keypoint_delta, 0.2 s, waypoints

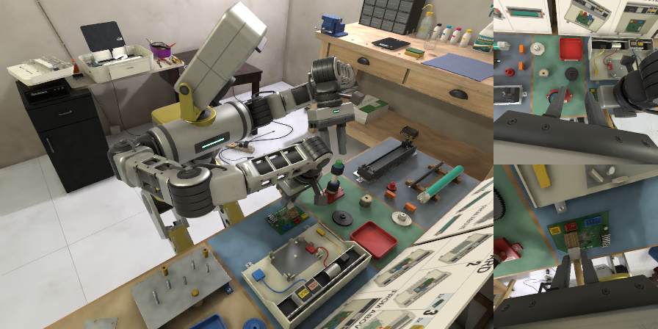R 125 606 607, -17 96 23, -80 0 -59, 21. L 238 466 646, 18 88 -43, -92 0 -39, 36. Base. Camera 1503, 1 62 78, 100 -1 0

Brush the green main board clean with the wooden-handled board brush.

R470500530483500488517500512 L500500501499499499499500499 B500500500
